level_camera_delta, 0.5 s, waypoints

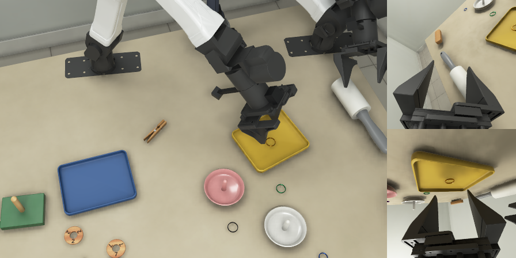R 187 911 571, 60 74 -32, 48 0 88, 68. L 405 847 666, 6 48 -88, -75 60 28, 75. Camera 961, 2 85 53, 100 -2 0

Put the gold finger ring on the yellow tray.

R473443516499500497507
